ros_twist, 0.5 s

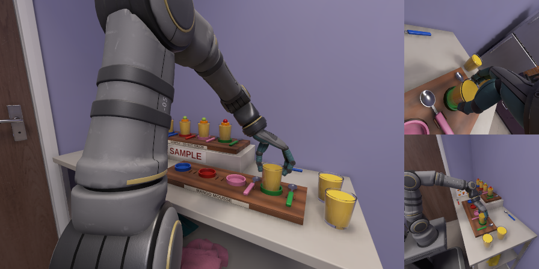R 468 -67 82, 0 1 -100, 26 -97 -1, 47, tips 12 10 104, 20 69 105, 5 70 106. Base. Camera -40 -154 283, 83 51 -21, 52 -85 0

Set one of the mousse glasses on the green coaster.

twist: {linear: {x: 0.000, y: -0.002, z: -0.002}, angular: {x: -0.02, y: 0.00, z: 0.00}}
gripper: {position: 0.052}
thumb: {thumb_x: -0.001, thumb_y: -0.036, thumb_z: 0.004}
index: {index_x: 0.002, index_y: 0.019, index_z: 0.000}
middle: {middle_x: 0.000, middle_y: 0.023, middle_z: 0.003}
cmd_vel: {linear: {x: 0.000, y: 0.000}, angular: {z: 0.000}}
